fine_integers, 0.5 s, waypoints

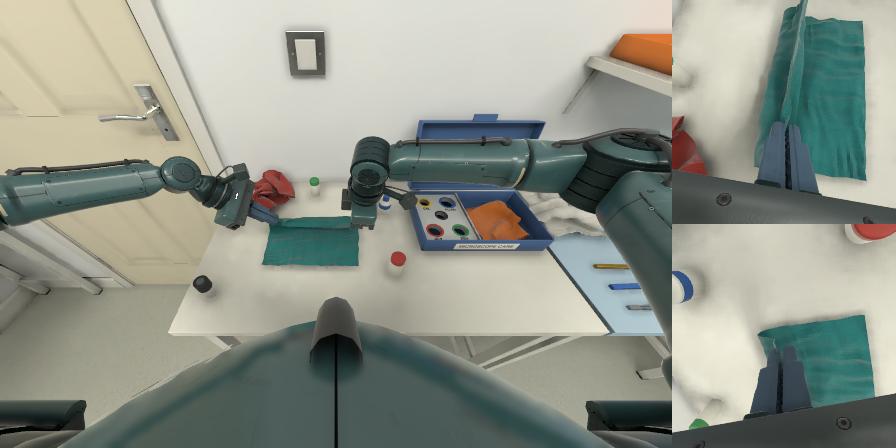R 480 -56 81, 25 1 -97, -97 7 -24, 2. L 495 159 79, 17 -65 -74, -96 4 -26, 2. Base. Head 0 48. Camera 108 0 489, 67 0 -74, 0 -100 0
48024,-5574,8122,-20085,21556,-2429,174,49508,15907,7912,17482,-20147,9201,172,0,0,0,3,8377

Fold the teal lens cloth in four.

45017,-5376,5582,-19365,20821,-3858,0,46689,16140,5447,18326,-21699,9811,79,-11,4,0,-18,8362
